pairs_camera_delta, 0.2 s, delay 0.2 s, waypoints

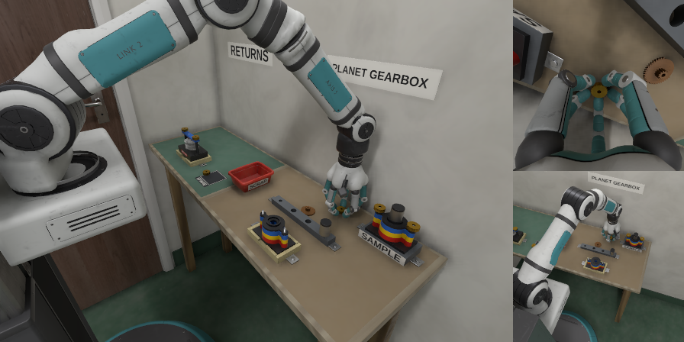R 244 107 793, 2 86 50, -22 -49 84, 29, tips 0 -22 147, 21 -6 147, 13 18 147, -13 18 147, -21 -7 147. Base. Camera 511, -2 -86 -50

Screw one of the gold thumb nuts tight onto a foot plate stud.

position x=+0 y=+0 z=+1 rotation rx=-0.1 ry=-0.2 rz=+0.4 grip=-22 thumb thumb_x=+0 thumb_y=+10 thumb_z=-5 index index_x=-14 index_y=+4 index_z=-7 middle middle_x=-8 middle_y=-11 middle_z=-6 ring ring_x=+8 ring_y=-12 ring_z=-7 little little_x=+13 little_y=+5 little_z=-7 | base forward=+1 left=-1 turn_left=+0.0
